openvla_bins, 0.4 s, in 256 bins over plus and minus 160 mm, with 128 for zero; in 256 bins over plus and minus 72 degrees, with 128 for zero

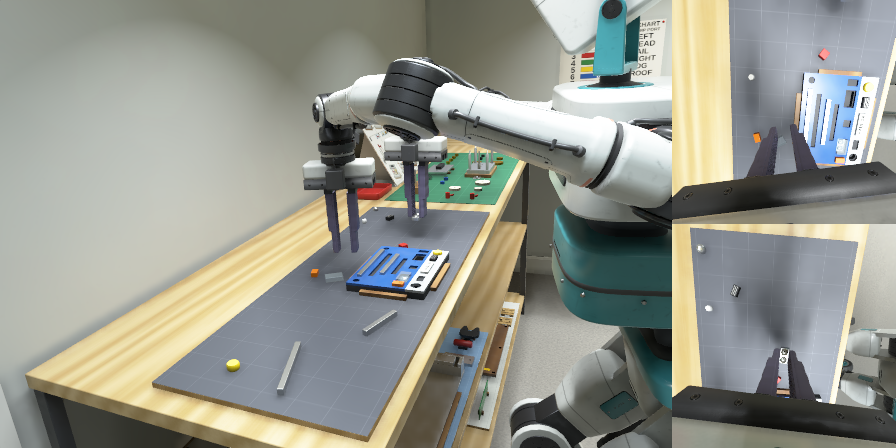R 183 -29 1143, 8 95 31, 87 8 -48, 15. L 19 41 988, 9 95 31, 97 -2 -23, 24. Base. Camera 408, -8 -95 -31

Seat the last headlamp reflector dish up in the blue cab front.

117 157 51 128 124 126 0 83 145 128 127 122 125 48 128 128 128
